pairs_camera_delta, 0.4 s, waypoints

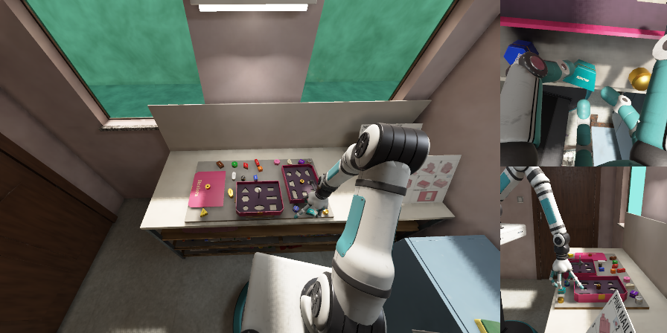R 347 236 929, 0 65 76, 70 54 -47, 45, tips 0 -30 147, 112 -37 130, 18 25 146, -18 25 146, -111 -36 131. Base. Camera 921, 0 -66 -76

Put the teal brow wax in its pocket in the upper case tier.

position x=+0 y=+16 z=+17 rotation rx=-0.1 ry=+0.0 rz=-0.1 grip=+1 thumb thumb_x=+0 thumb_y=+0 thumb_z=+0 index index_x=+0 index_y=+0 index_z=+0 middle middle_x=+0 middle_y=+0 middle_z=+0 ring ring_x=+0 ring_y=+0 ring_z=+0 little little_x=-1 little_y=+0 little_z=-1
